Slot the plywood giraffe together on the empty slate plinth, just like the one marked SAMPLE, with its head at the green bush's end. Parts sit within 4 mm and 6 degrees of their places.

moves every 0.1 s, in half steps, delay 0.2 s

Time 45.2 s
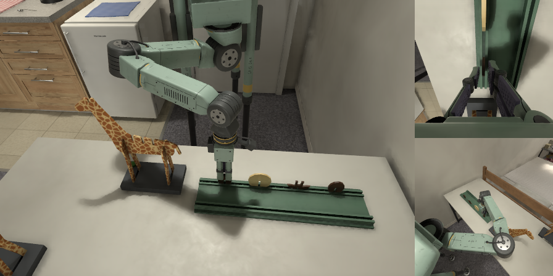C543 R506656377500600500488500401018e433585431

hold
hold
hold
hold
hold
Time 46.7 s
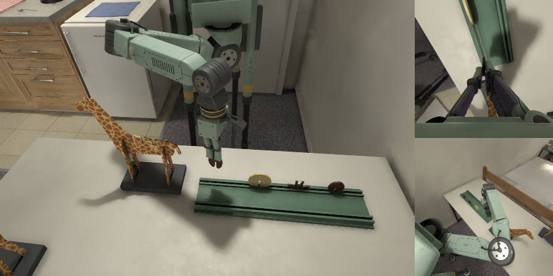C543 R497633379500600499454500411005e432574440

R443444507502540501500
R442448509500538500500
R437448509500538500500
R436450508502538501500e491494536
R436454508502540501500e489508526
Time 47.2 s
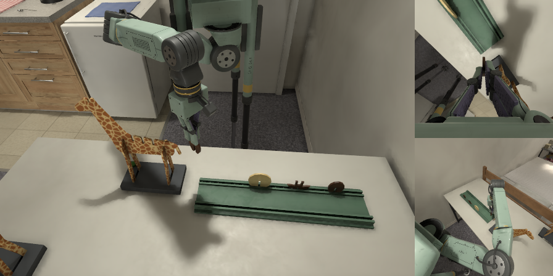C543 R483618381501600500426500432005e429571451

R433458509502540501500e492502530
R433458509499538502500e496490534
R430458510499538502500e498486535
R430462510502538501500e497494528
R428468509502538501500e498494526
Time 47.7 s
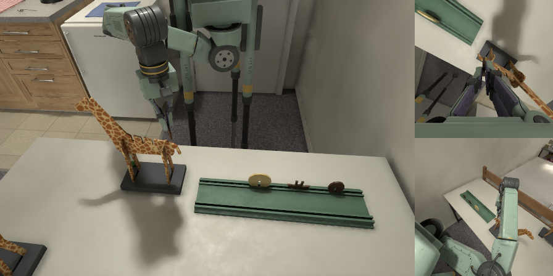C543 R465605383501600500407500462005e427570461

R428472509499538502500e497498523
R428478511499536502500e495504520
R430492510502534501500
R442506509502530501500
R462518505499524502500
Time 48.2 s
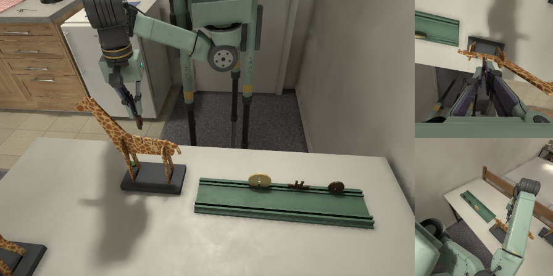C543 R446598386501600500400501496005e426569468

R481524502499516502500e501496516
R493524501e503494513
R500516500500502500500
R500510500
R500506500
